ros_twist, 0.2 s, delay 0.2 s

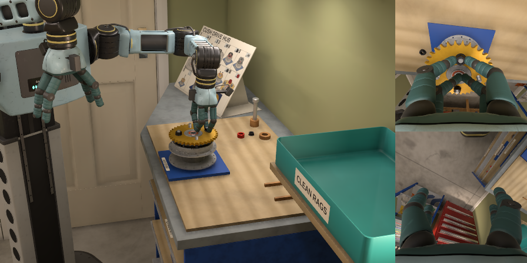R 560 -192 372, 0 0 -100, 0 100 0, 112, tips 19 -66 131, 19 66 131, -19 66 131, -19 -66 131. L 461 310 138, -3 -6 -100, 91 -42 0, 12, tips 19 13 131, 19 -15 131, -19 -4 128, -19 7 129. Base. Camera 1507 -716 785, -66 63 -41, 69 72 0

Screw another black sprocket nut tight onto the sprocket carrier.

right_twist: {linear: {x: 0.000, y: 0.000, z: 0.000}, angular: {x: 0.00, y: 0.00, z: 0.00}}
right_gripper: {position: 0.112}
right_thumb: {thumb_x: 0.000, thumb_y: 0.000, thumb_z: 0.000}
right_index: {index_x: 0.000, index_y: 0.000, index_z: 0.000}
right_middle: {middle_x: 0.000, middle_y: 0.000, middle_z: 0.000}
right_ring: {ring_x: 0.000, ring_y: 0.000, ring_z: 0.000}
left_twist: {linear: {x: -0.012, y: 0.037, z: -0.005}, angular: {x: 0.01, y: 0.02, z: -2.04}}
left_gripper: {position: 0.000}
left_thumb: {thumb_x: 0.000, thumb_y: 0.000, thumb_z: 0.000}
left_index: {index_x: 0.000, index_y: 0.000, index_z: 0.000}
left_middle: {middle_x: 0.000, middle_y: 0.000, middle_z: 0.000}
left_ring: {ring_x: 0.000, ring_y: 0.000, ring_z: 0.000}
cmd_vel: {linear: {x: 0.000, y: 0.000}, angular: {z: 0.00}}
